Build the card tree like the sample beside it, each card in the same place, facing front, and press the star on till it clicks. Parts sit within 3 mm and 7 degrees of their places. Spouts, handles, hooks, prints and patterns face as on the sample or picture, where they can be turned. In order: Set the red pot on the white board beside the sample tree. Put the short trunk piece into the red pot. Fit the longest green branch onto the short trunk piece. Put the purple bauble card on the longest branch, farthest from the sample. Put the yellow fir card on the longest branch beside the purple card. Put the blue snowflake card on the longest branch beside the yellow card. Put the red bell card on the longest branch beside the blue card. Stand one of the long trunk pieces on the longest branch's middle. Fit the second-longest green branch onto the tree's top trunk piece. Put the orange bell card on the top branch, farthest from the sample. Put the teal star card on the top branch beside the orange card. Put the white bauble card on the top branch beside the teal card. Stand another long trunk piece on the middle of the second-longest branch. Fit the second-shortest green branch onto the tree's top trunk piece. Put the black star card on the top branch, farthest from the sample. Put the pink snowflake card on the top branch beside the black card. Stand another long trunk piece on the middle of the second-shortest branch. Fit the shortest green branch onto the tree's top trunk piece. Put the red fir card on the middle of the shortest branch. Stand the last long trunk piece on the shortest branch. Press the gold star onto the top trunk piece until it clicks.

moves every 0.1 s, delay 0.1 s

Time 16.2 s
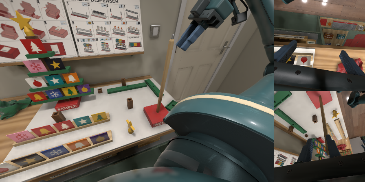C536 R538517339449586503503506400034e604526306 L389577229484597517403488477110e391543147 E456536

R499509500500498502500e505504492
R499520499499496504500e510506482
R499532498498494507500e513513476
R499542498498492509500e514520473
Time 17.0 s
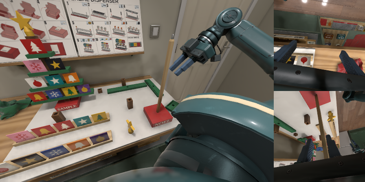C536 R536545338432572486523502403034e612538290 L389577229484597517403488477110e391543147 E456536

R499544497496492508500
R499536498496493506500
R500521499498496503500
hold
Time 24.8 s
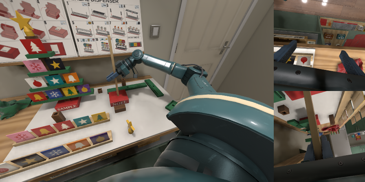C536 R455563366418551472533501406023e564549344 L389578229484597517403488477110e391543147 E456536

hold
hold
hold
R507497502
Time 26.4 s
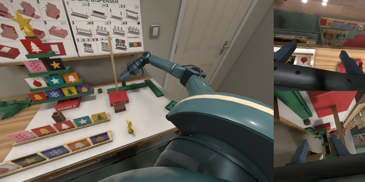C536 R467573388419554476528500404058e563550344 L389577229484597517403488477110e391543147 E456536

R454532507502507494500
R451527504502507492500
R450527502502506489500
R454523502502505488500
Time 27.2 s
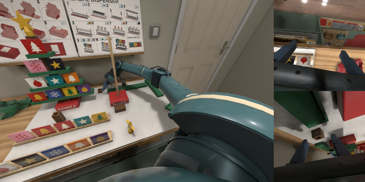C536 R433594392434574490514500401058e526552348 L389578229484597517403488477110e391543147 E456536

hold
hold
R489509500501500500500
R479518500
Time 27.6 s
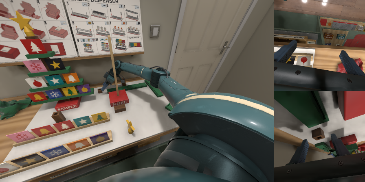C536 R431595392434574491514500401058e524553347 L389578229484597517403488477110e391543147 E456536

R477521499501500500500
R484516499
R492509499
hold
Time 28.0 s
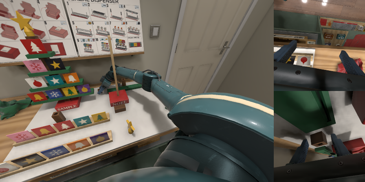C536 R424602391434574491514501401058e516556345 L389578229484597517403488477110e391543147 E456536

hold
R500500500500500500460
R500500500500500500460
R500500500500500500460
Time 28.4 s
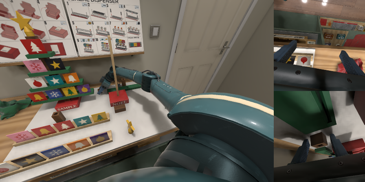C536 R424602391434574491514501401044e515556345 L389578229484597517403488477110e391543147 E456536

R500500500500500500460
R500500500500500500465
hold
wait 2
R506485502500504500500e517490505
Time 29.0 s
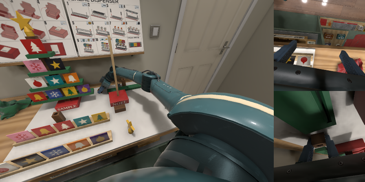C536 R424602391434574492514501401030e515556345 L389578229484597517403488477110e391543147 E456536

R514469504500508500500e531483510
R527462506500511500500e545480510
R537464507500513500500e551479508
R544466509500514500500
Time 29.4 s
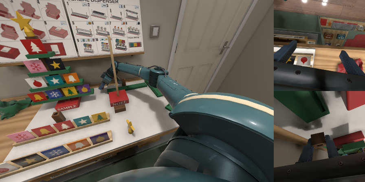C536 R432590393433574500501501400030e533548349 L389578229484597517403488477110e391543147 E456536

R546467509500514500500
R545467507499514500500
R543465505499515500500
R539461502500516500500
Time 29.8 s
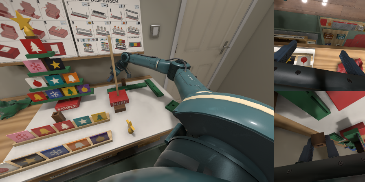C536 R451576396434574514480501402030e553541347 L389577229484597517403488477110e391543147 E456536

R536457499500517499500
R530454495500517499500
R525451492499517500500
R519450489499518500500e509482495
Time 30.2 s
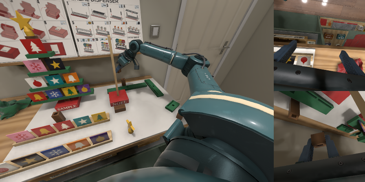C536 R466557395440574530456501410030e564535344 L389577229484597517403488477110e391543147 E456536

R516448488500518500500
R514448488500518500500
R514448488499518500500
R514447489499518499500
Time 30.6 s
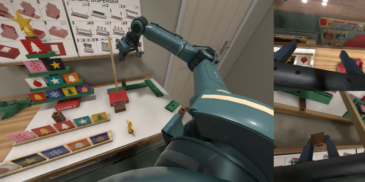C536 R474535390450574545434500425030e564528343 L389578229484597517403488477110e391543147 E456536

R514447489500518499500e487473498
R513446489500518500500
R512447489500518500500
R505451487500518499500
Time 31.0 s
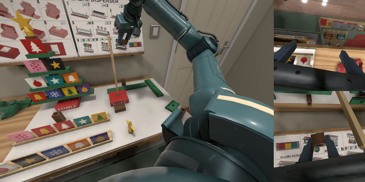C536 R480512385463574556416500445030e557516342 L389577229484597517403488477110e391543147 E456536

R495456484500517499500
R481466480500513500500
R471477478500509500500e467472490
R469491480501506500500e475477490
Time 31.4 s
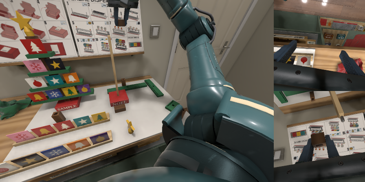C536 R476495378477575562406500465030e543503338 L389577229484597517403488477110e391543147 E456536

R472503483501503500500e483486493
R481513489e492498499
R490516495499498500500e500505503
R497512498
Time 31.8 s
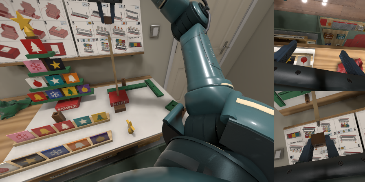C536 R466497371479574564405500469030e539501337 L389578229484597517403488477110e391543147 E456536

hold
hold
hold
R500503501500500501500
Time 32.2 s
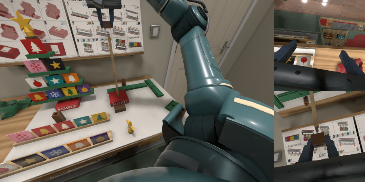C536 R466499371479575563405500468030e539501338 L389578229484597517403488477110e391543147 E456536

R500507502
R500509502
R500508501500499500500
R500508500
